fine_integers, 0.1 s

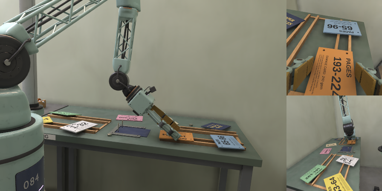R 522 465 39, 79 4 -62, 6 -100 0, 104. Base. Camera 555 -562 369, -18 97 -17, 98 19 5
52215,46480,3860,-28026,-785,-13628,10354,0,0,0

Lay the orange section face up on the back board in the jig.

52215,46480,5960,-28017,-778,-13620,9384,0,0,0
